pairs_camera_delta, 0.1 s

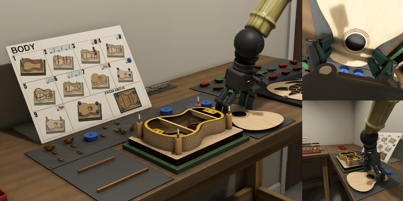R 258 32 1507, -12 87 49, -75 24 -62, 104. Base. Camera 1437, -4 -94 -33

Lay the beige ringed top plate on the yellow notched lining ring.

position x=-1 y=-3 z=-1 rotation rx=-0.1 ry=+0.0 rz=+0.0 grip=-10 | base forward=+0 left=+0 turn_left=+0.0
